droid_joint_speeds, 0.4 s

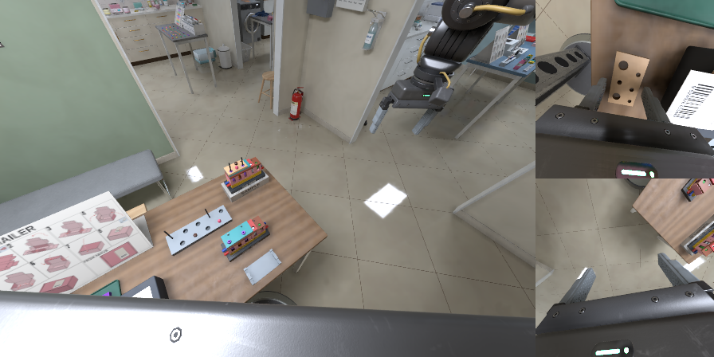R joints 126 34 -121 87 -83 30 136, 560 -337 1316, 0 0 -100, 0 100 0, 110. L joints -13 65 -76 124 0 -58 29, 61 345 836, 0 0 -100, 82 57 0, 62. Torso joints 931. Base. Camera 126 3 1620, 62 3 -78, 4 -100 0

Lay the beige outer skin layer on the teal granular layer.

[0.00, 0.00, 0.00, 0.00, 0.00, 0.00, 0.00, 0.00, 0.01, -0.08, 0.01, -0.15, -0.01, 0.07, -0.01, 0.44, 0.000, 0.000, 0.000, 0.000]
